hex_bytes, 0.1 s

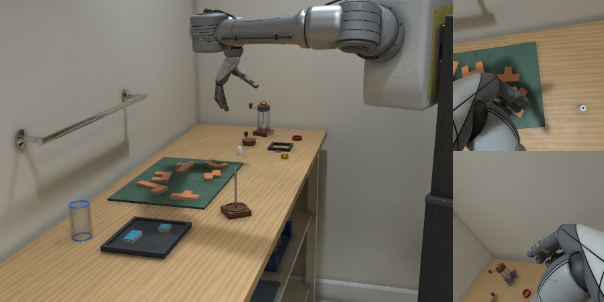R 561 198 2046, -88 47 -3, 2 10 99, 104, tips 9 -10 133, 25 112 135, 7 113 135, -11 113 131. L 39 352 1915, 53 81 25, 82 -56 8, 104, tips 9 10 133, 25 -112 135, 7 -113 135, -11 -113 131. Base. Camera 600, 0 27 96, 100 1 0

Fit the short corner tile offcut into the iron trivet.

80080080080080080000080080080080080080080080080080080080079F73F89090D7B6722000800800800800800800800800800800800800800800800
